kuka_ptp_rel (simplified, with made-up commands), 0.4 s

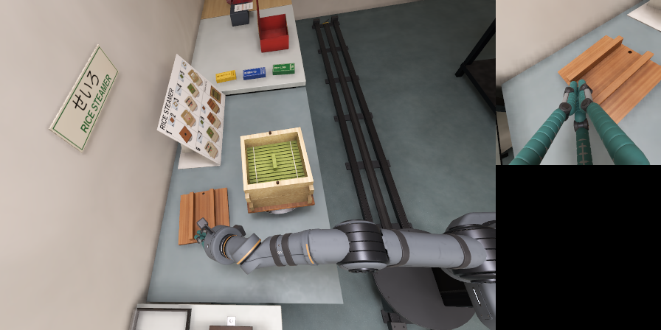R joints -10 9 63 52 142 -30 36, 919 -53 48, 70 -30 -65, -4 -92 38, 5. Torso joints 578. Base. Camera 625 132 813, 15 -51 -85, -99 -3 -16

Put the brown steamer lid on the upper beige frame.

PTP_REL {A1 -1.91, A2 2.49, A3 1.27, A4 1.87, A5 -5.15, A6 3.26, A7 3.34}
GRIP(7.3)
